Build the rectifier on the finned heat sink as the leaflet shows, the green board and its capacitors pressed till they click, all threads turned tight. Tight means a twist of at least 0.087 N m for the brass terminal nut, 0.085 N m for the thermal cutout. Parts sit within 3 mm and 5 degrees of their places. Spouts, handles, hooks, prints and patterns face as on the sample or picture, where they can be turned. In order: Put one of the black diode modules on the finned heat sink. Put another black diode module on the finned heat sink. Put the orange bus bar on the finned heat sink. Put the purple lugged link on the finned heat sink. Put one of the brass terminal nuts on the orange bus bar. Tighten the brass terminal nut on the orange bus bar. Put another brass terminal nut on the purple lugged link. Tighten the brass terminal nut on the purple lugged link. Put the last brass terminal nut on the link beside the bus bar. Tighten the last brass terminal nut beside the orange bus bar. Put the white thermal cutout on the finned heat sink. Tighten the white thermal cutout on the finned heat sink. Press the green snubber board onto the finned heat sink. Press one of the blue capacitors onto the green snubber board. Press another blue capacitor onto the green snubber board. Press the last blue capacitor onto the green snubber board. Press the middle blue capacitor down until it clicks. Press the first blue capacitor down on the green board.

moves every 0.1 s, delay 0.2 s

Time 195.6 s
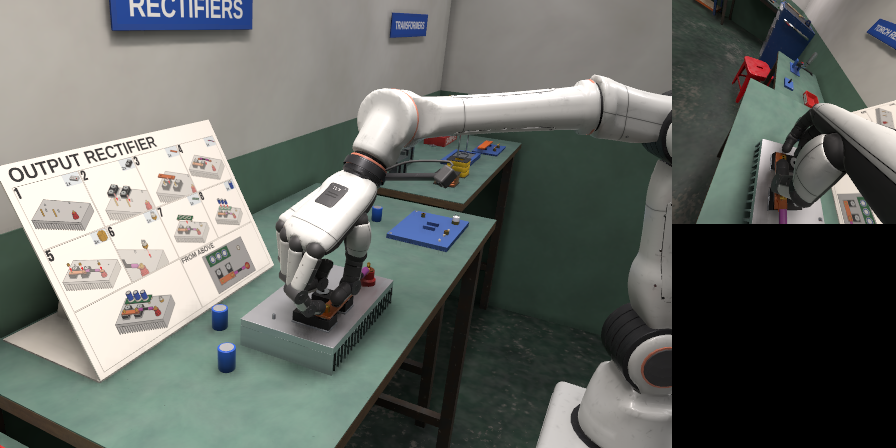C520 R501599428500600500428500431004t524548655i526585657m509562605r486557594l470556584e625529448

Rt500505500i500495500
R501500500500502500500t500504500i501495500
R501499500500505500500t500503500i501495500
R501499501500508500500t500503500i500501500
R501499501500513500500t500501498i500498498m500500499r500500499
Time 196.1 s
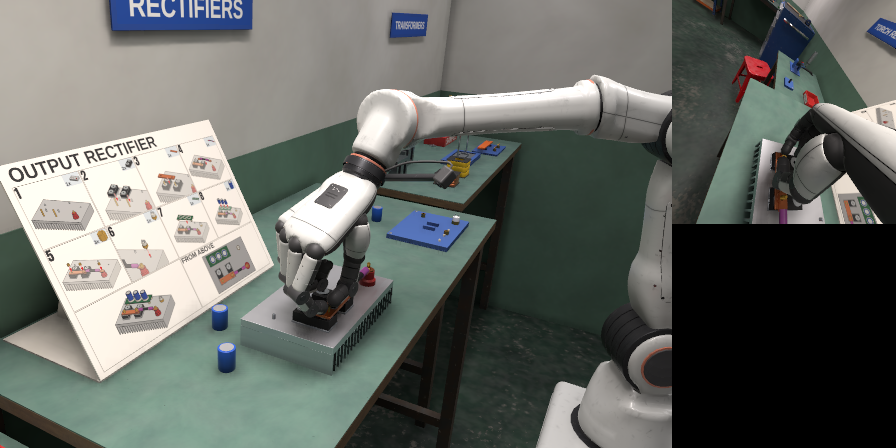C520 R501599428500600500427500431000t524553655i526580657m509562605r486557594l470556584e625529448

R501500501500517500500t501503497i501495497m500500496r500500496l500500497
R501499500500520501500t501505496i501492496m500499495l501500496
R501499500500522501500m500500495r500500496
R502499501500521501500t501507497i501493497m500500495r500500496l501501496
R502499501501521501500m500500496r500500496
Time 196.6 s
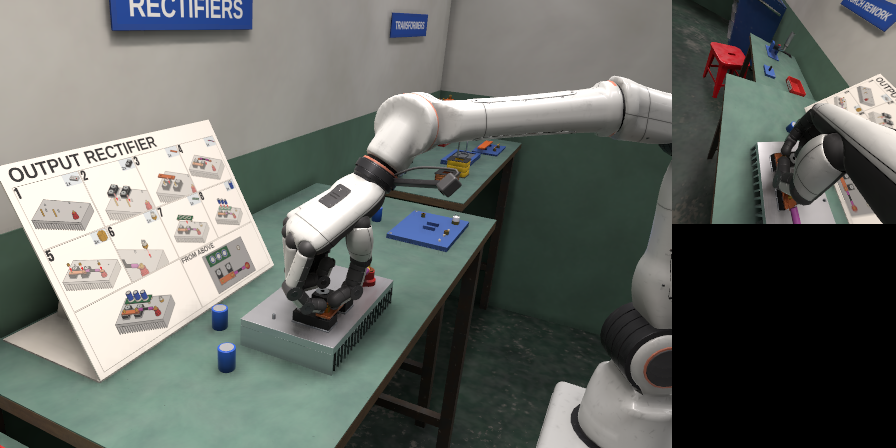C520 R501599428500600500410500455000t524553654i526579656m509562601r486557590l470556581e631529447

R501499501501521500500m500500496r500501496l500501497
R501499501500520500500m500500496r500501496l500501497
R501499501500520501500m500500496r500501496l500501497
R501499500501521500500m500500496r500501496l500501497
R501500500501522500500
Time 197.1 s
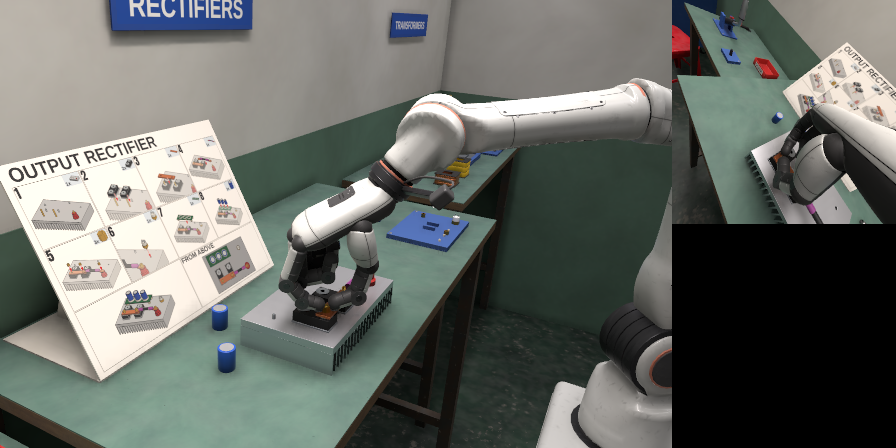C520 R501599428500600499400500493000t524553654i526579657m509562594r486557584l470557576e637529447

R501500500500523500500m500501497r499502498l500501498
R501499501500526500500
R501499501500531500500
R501499500500536500500t502507497m500501499r500502499
R501500500500540499500
